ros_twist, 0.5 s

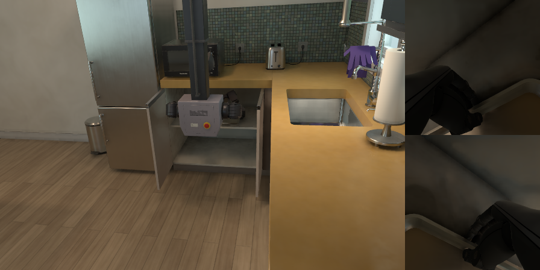R 675 -191 499, 1 21 -98, -13 -97 -21, 13, tips 15 33 124, 22 61 125, 5 62 125, -13 67 122, -32 65 109. L 676 188 499, 0 -21 -98, 11 -97 21, 12, tips 16 -34 124, 22 -62 126, 5 -62 125, -13 -68 122, -32 -65 109. Base. Camera -1996 -476 1528, 89 21 -41, 21 -98 -6

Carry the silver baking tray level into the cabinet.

right_twist: {linear: {x: 0.000, y: -0.003, z: 0.022}, angular: {x: 0.00, y: 0.00, z: 0.00}}
right_gripper: {position: 0.029}
right_thumb: {thumb_x: 0.000, thumb_y: -0.006, thumb_z: 0.000}
right_index: {index_x: 0.001, index_y: 0.006, index_z: 0.001}
right_middle: {middle_x: 0.000, middle_y: 0.005, middle_z: 0.000}
right_ring: {ring_x: 0.000, ring_y: 0.002, ring_z: 0.000}
right_little: {little_x: 0.000, little_y: 0.003, little_z: 0.000}
left_twist: {linear: {x: -0.001, y: 0.002, z: 0.020}, angular: {x: 0.00, y: 0.00, z: 0.00}}
left_gripper: {position: 0.028}
left_thumb: {thumb_x: -0.002, thumb_y: 0.007, thumb_z: -0.001}
left_index: {index_x: -0.001, index_y: -0.005, index_z: -0.001}
left_middle: {middle_x: 0.000, middle_y: -0.007, middle_z: -0.001}
left_ring: {ring_x: 0.000, ring_y: -0.003, ring_z: 0.000}
left_little: {little_x: -0.003, little_y: -0.005, little_z: 0.000}
cmd_vel: {linear: {x: 0.000, y: 0.000}, angular: {z: 0.000}}
